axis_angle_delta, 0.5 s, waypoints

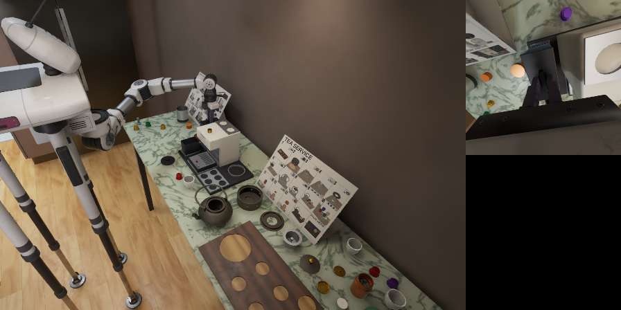R 815 33 197, 0 1 -100, -2 -100 -1, 16. Base. Camera 193 -1096 964, 45 64 -62, 84 -54 4

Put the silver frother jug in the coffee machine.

position: -0.2 4.8 3.4; rotation: -0.32 0.28 -0.91 0.9; gripper: 5.5
base: 0.0 0.0 0.0
